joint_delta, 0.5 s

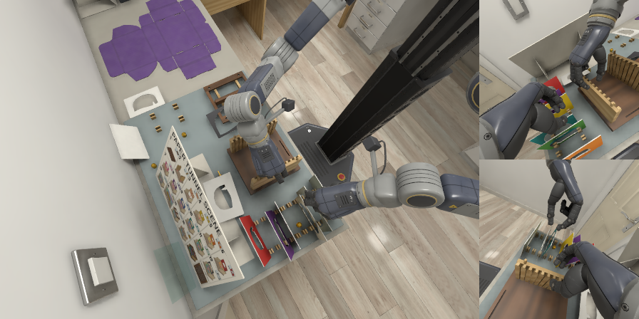R joints -2 46 -34 70 61 -89 -38, 456 82 170, -24 4 -97, 10 99 2, 29, tips 15 25 124, 24 68 125, 7 69 125, -10 41 63, -22 39 57. L joints 83 77 -104 124 56 -49 49, 409 202 203, -3 -26 -97, -99 12 0, 12, tips 15 -33 124, 23 -60 125, 6 -60 126, -10 -40 66, -21 -39 60. Torso joints 655. Base. Camera 640 211 813, -14 -30 -94, -89 46 -1

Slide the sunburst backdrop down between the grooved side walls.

R507479498584493468556501t500500500i500501500m499500500r500499503l500500502 L500500500501500500500500t500500500i500500501m500500500r500500500l501500499 B500500500
